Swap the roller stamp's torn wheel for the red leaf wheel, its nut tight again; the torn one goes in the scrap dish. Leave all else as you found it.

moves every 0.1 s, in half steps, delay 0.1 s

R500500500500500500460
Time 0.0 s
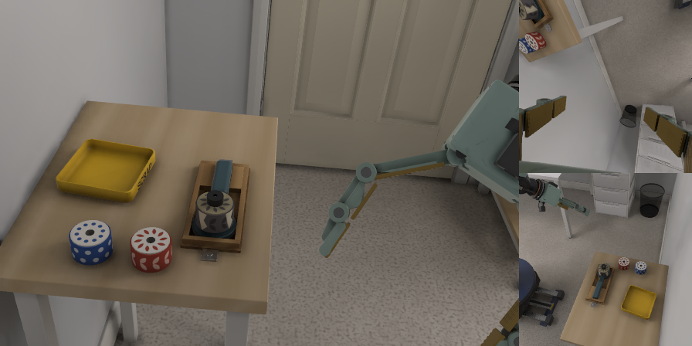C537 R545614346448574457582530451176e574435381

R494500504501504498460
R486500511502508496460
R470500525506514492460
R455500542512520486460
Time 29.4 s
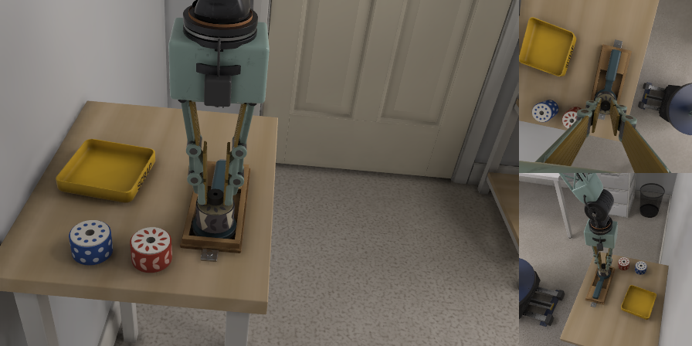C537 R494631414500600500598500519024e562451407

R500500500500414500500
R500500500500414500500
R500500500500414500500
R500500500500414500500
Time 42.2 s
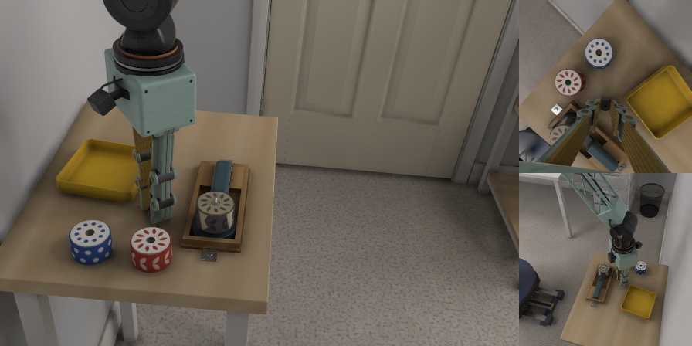C537 R470646421500600500445500584023e550475412

hold
hold
hold
hold
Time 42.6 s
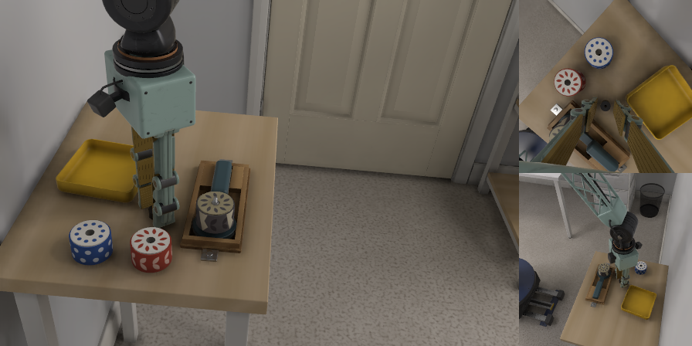C537 R470647421500600500445500584042e550475412

hold
R500486500500504500500
R501468498500508500500
R503440499501514503500
R508422497500522504540
R521416494499526511540
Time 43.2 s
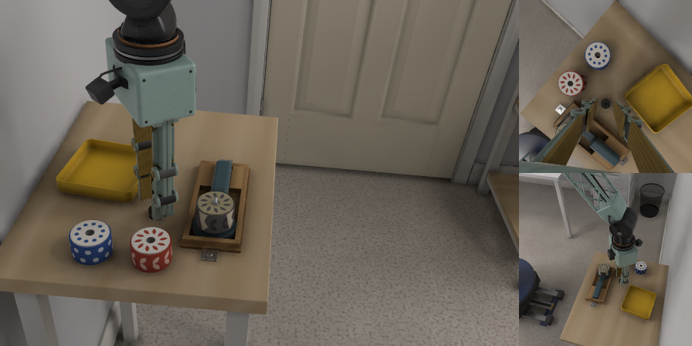C537 R470640421499600500450499587042e552470411

R533426492500526518540
R543450490501526525538
R546472489499524529500
R546492489498522528500
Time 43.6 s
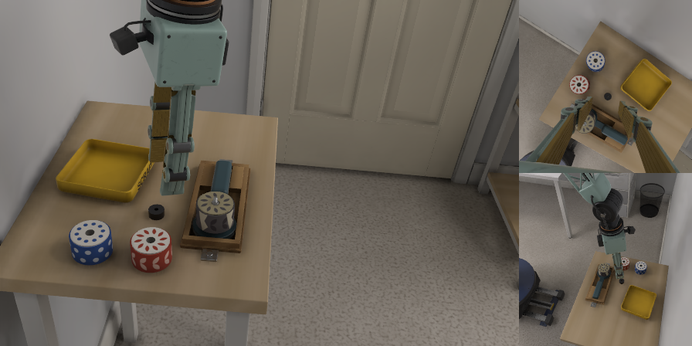C537 R476625419486599502468494594075e563450410

R546498489498522528500
R546498489497522530500
R546500487494520530500
R546500489494520530500
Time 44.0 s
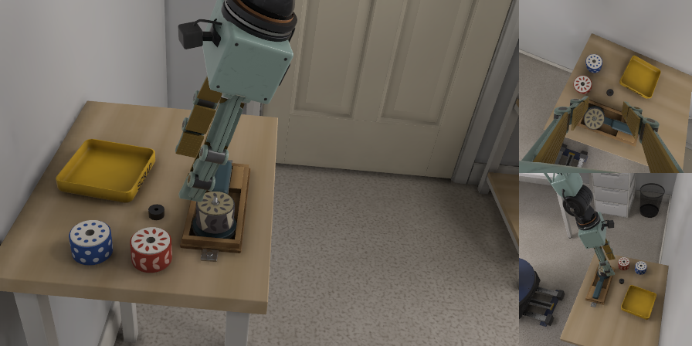C537 R486624417465593504485490598085e570440408

R546502484492520530500
R544502488491518531500
R542502492491516531500
R536502491492514525500
